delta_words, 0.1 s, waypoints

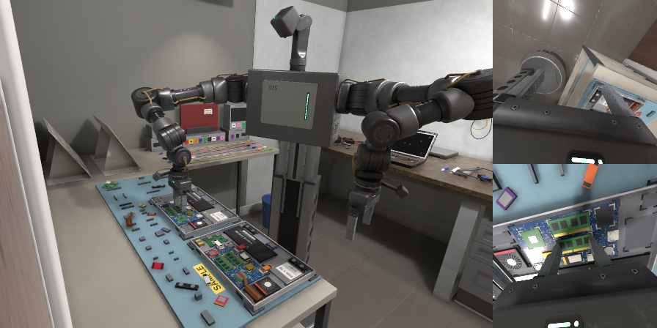R -239 525 1015, -1 100 0, -61 0 79, 52. L 340 411 708, 0 100 0, -68 0 -74, 110. Base. Camera 570, 2 32 95, 100 -5 0

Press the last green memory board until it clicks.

R right 1 down 1 cw 1 close 1 L right 0 cw 1 B500500500
